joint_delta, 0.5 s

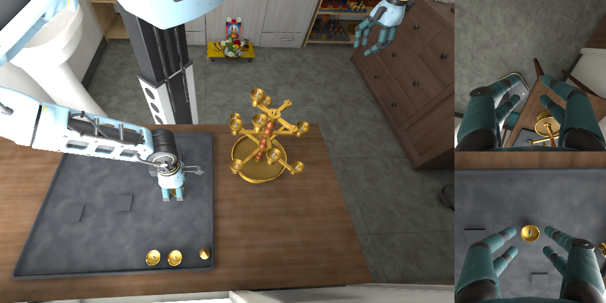R joints 53 78 -107 118 51 -49 105, 277 -331 73, 0 0 -100, 65 -76 0, 43, tips 18 -29 131, 19 30 131, -19 29 131, -19 -30 131. L joints 99 64 -109 88 -86 79 -5, 502 379 299, 0 0 -100, 88 -47 0, 32, tips 19 24 131, 19 -24 131, -19 -24 131, -19 24 131. Torso joints 851. Base. Camera 527 -448 686, -29 44 -85, 79 61 5

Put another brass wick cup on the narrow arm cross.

R498496494495493506505501t500500500i500500500m500500500r500500500 L500500500500500500500501i500499500m500500500r500501500 B500500500
